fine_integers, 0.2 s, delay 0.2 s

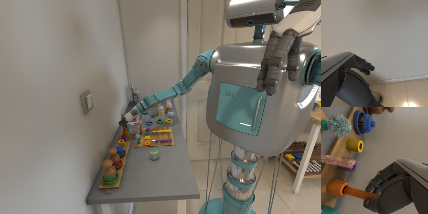R 433 -545 107, 30 -71 -64, 93 36 3, 10, tips 15 33 124, 24 58 126, 6 58 125. L 396 231 492, 0 0 -100, -100 0 0, 96, tips 15 12 123, 21 -106 124, 4 -106 125. Base. Camera 751 355 570, -52 -77 -37, -82 57 -5
43253,-54521,10710,13347,19201,-5875,1015,1456,3275,12427,2378,5767,12590,647,5813,12516,39614,23056,49156,22212,-22215,0,9600,1520,1202,12309,2118,-10568,12423,410,-10622,12529,0,0,0

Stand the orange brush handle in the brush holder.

43175,-54473,9960,13353,19200,-5872,0,1614,4377,12123,2236,5120,12380,551,5288,12329,39632,23071,49139,22211,-22215,-4,9600,1520,1202,12309,2118,-10568,12423,410,-10622,12529,-14,-3,1
